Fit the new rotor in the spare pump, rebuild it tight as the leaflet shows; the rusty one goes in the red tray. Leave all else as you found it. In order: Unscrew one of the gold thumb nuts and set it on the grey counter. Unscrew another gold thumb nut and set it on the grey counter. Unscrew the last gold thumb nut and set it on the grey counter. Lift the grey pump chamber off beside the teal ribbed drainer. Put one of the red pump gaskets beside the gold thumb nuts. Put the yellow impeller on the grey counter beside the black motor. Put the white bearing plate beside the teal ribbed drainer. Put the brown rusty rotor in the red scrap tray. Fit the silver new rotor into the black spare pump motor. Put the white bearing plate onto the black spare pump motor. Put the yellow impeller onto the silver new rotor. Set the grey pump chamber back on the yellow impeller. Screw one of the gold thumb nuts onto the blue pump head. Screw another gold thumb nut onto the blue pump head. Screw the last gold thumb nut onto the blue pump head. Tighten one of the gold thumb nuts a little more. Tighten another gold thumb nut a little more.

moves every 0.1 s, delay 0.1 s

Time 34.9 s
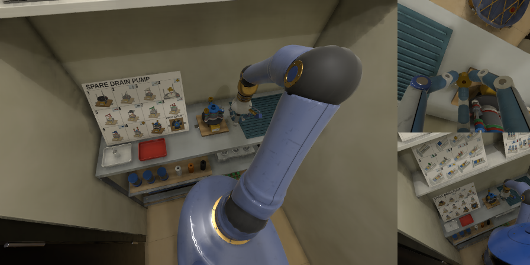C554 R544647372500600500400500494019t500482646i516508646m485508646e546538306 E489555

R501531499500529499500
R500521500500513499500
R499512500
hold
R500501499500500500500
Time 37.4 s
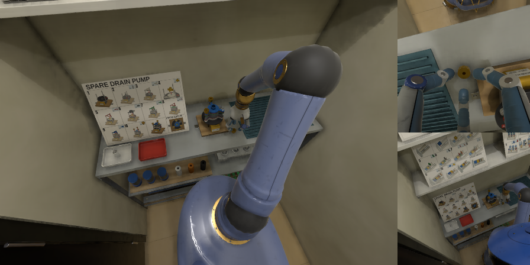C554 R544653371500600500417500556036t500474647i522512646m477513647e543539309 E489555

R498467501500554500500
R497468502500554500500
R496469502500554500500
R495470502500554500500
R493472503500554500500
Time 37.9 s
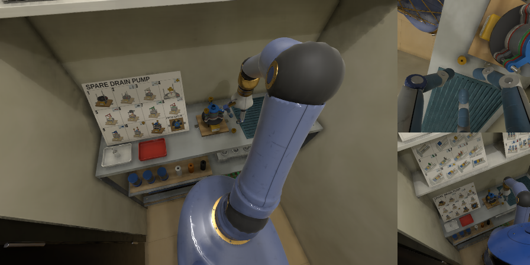C554 R543636372500600500499500600036t500474647i522512646m477513647e536535301 E489555

R491475503500554500500
R488478505500555500500e497499496
R484482506500555501500
R479488508500555501500
R472495511500554500500
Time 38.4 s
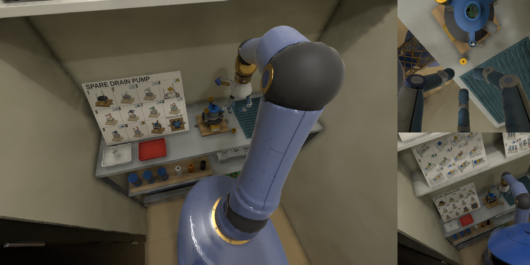C554 R537623374500600500583500556036t500474647i522512646m477513647e533533298 E489555

R470499515500554500500
R472500518500554500500
R474500520500554500500
R476501524500555500500
R478501527501555500500
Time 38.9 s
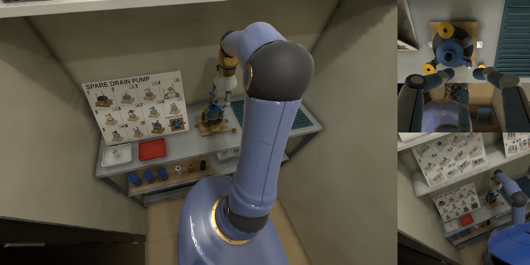C554 R523622382500600499593500463036t500474647i522512646m477513647e527536305 E489555

R481502528501555500500
R485502524501548500500
R491504516501536500500
R494506510501527500500e488507508
R496506507501523500500e470509506
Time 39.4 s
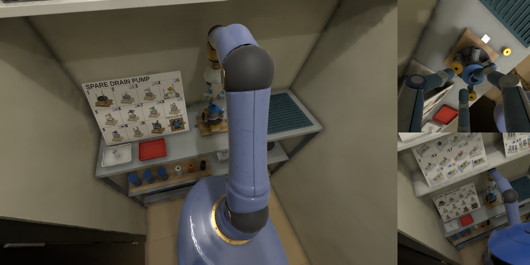C554 R514623394500600499531499405036t500474647i522512646m477513647e520543316 E489555

R495507507500521499500e455514505
R495513505501513499500e463513504
R499520503
R502516501501501500500
R501507500
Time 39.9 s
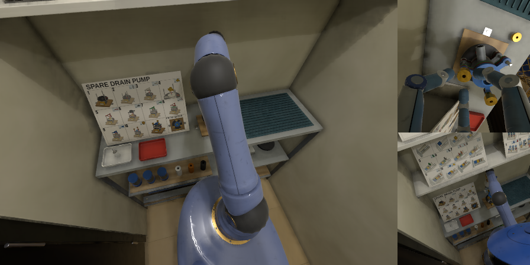C554 R512629397500600500502500400036t500474647i522512646m477513647e506548319 E489555

hold
hold
hold
hold
Rt500506500i496498500m505497500
R501500500i491495500m509495500
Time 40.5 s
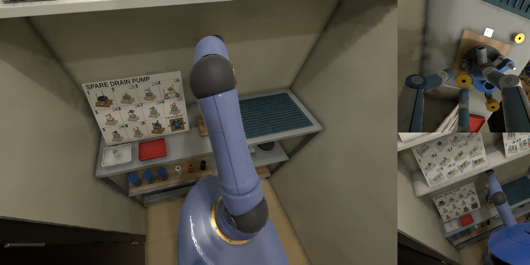C554 R512631397500600500502500400035t500474647i522512646m477513647e505549319 E489555

Rt500506500m506496500
Rt500506500i496498500m505497500
Rt500503499i498499499m502499499
R500500501500496500500t500506497i493496496m507496496
R500500500499477500500t500509495i489493494m510494494
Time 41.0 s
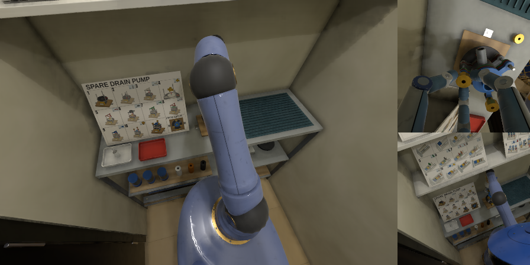C554 R513631397500600500503500400022t500481647i517510647m484509647e506549319 E489555

R500500500499457500500i489493493m510494494
R500499500500446500500t500509496i489492494m510494495
R500499500500443500500t500510496i488491493m512494494
R500499500499443500500t500511495i486490492m514493493
R500499500499443500500m515492492
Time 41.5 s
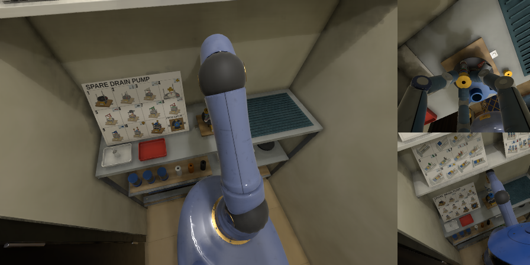C554 R513631397500600500574500433020t500482646i516510646m485509646e510547319 E489555

R500500500500443501500
R500500500500443501500t500511495
R500499500499443500500
R499500500499443500500
R499500500500443500500
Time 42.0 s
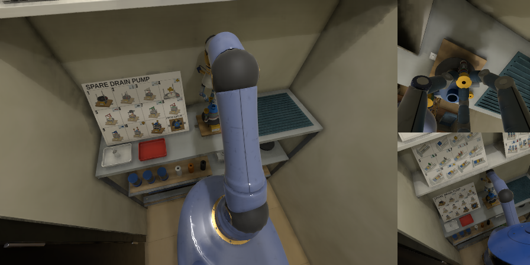C554 R513631397500600500596500529020t500482646i516510646m485509646e516546320 E489555

R500500500500443500500
R500500500500443500500
R500500500499443500500
R500500500499442500500
R499500500499443500500
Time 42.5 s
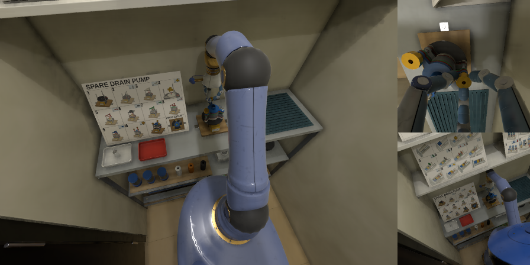C554 R513631397500600500524500597019t500482646i516510646m485509646e521546320 E489555

R500500500499444501500
R500500500499443501500
R500500499500443500500
R500500499500442500500
R500500500500442500500
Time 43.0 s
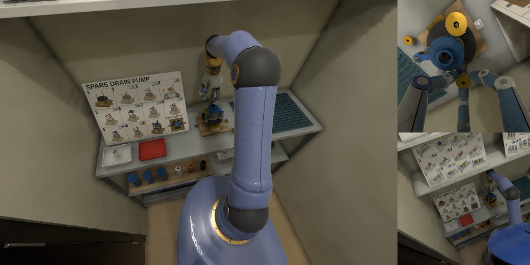C554 R513631397500600500430500572019t500482646i515510646m485509646e527546321 E489555

R500501500500443500500
R500501500500443500500
R500500500499443500500i487489492m515493492
R500500500499444500500
R500501500500443500500
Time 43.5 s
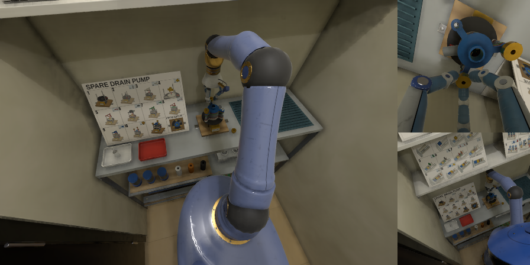C554 R513631397500600500403500477019t500482646i516509646m485509646e532547322 E489555

R500501499500443501500
R500501499500443501500
R500501500500444500500
R500501500500443500500t500512494i486491492
R500501500500443500500
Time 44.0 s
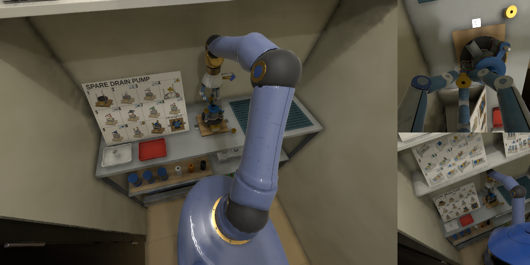C554 R513631397500600500469500405019t500482646i516508646m486509646e538548324 E489555

R500501500500447500500
R500501500500466500500
R500501500500487501500
hold
hold
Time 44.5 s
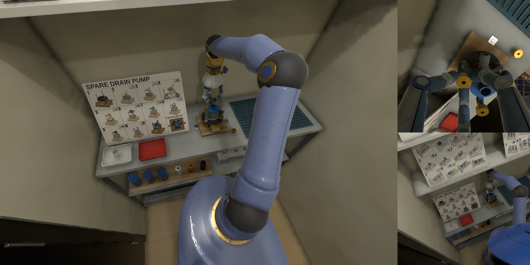C554 R513631397500600500530500405019t500482646i516509646m486509646e543550325 E489555

R500500500t500509496i489493494m511494494
R501500500500504500500t500503499i496498499m504498499
R501500500500523500500t500499500i501500500m499500500
R501500500500544499500t500499500i501500500m499501500
R500500501499555499500t500498500i502501500m498500500
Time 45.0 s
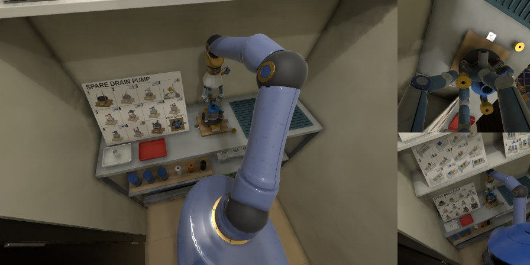C554 R513631397500600500509500400022t500481646i517509646m485510646e542549324 E489555

R500500501500558500500t500498500i502502500m498500500
R500500500500556500500t500497500i503502500m497500500
R500499499500557500500i502501500
R500499500500556500500t500499500
R500500500500557500500t500499500i501501500m498501500
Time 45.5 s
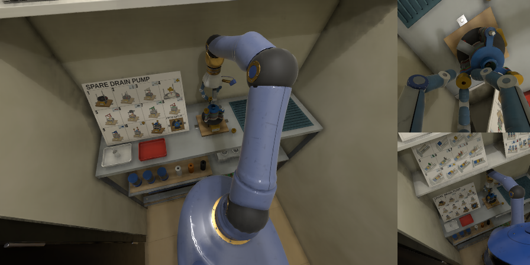C554 R513631397500600500420500441029t500477646i520511646m481511646e536547323 E489555

R500500500500557499500t500499500
R500499500500556499500
R500499500500557500500t500499500m499500500
R500500500500557500500m499500500
R500500500500556500500
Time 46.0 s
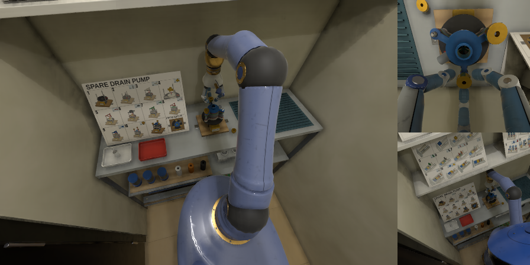C554 R513631397500600500408500538031t500476646i521511646m480512646e530546322 E489555

R500500500500556500500
R500500500500557500500
R500500500500557500500
R500500500500557500500
R500499500501557500500
